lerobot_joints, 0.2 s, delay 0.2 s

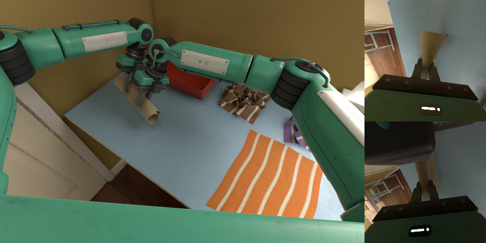R joints 79 3 -87 74 -77 71 -155, 553 184 90, -26 43 -87, 60 -63 -49, 18. L joints 89 29 -101 72 98 -108 -91, 625 252 87, -42 29 -86, 59 -63 -50, 18. Torso joints 553. Base. Head 4 54. Camera 129 7 574, 58 4 -81, 7 -100 0
{"right_j1.pos": 79.3, "right_j2.pos": 2.9, "right_j3.pos": -86.7, "right_j4.pos": 74.3, "right_j5.pos": -77.3, "right_j6.pos": 70.8, "right_j7.pos": -155.0, "right_grip.pos": 17, "left_j1.pos": 89.2, "left_j2.pos": 28.8, "left_j3.pos": -101.4, "left_j4.pos": 72.3, "left_j5.pos": 97.5, "left_j6.pos": -108.5, "left_j7.pos": -91.4, "left_grip.pos": 16, "t1.pos": 552.5, "forward.pos": 0.0, "left.pos": 0.0, "turn_left.pos": 0.0, "pan.pos": 4.1, "tilt.pos": 54.0}

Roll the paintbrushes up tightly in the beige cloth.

{"right_j1.pos": 78.7, "right_j2.pos": 4.4, "right_j3.pos": -86.1, "right_j4.pos": 72.0, "right_j5.pos": -76.3, "right_j6.pos": 72.0, "right_j7.pos": -158.9, "right_grip.pos": 15, "left_j1.pos": 90.4, "left_j2.pos": 23.4, "left_j3.pos": -105.5, "left_j4.pos": 65.3, "left_j5.pos": 100.0, "left_j6.pos": -106.8, "left_j7.pos": -93.8, "left_grip.pos": 14, "t1.pos": 547.6, "forward.pos": 0.2, "left.pos": 0.0, "turn_left.pos": 0.0, "pan.pos": 4.1, "tilt.pos": 54.0}
